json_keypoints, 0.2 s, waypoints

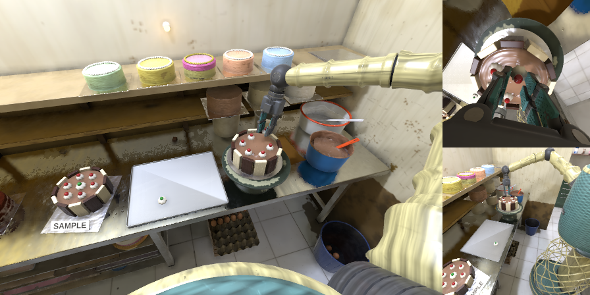R 706 -430 1111, -11 20 -97, -88 -48 0, 30. Base. Camera 129 -28 1640, 69 -23 -69, -32 -95 0
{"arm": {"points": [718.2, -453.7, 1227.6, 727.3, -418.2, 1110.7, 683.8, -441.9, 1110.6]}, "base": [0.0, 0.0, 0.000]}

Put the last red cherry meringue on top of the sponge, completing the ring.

{"arm": {"points": [718.3, -451.9, 1215.1, 725.7, -417.6, 1098.1, 685.4, -439.6, 1098.1]}}
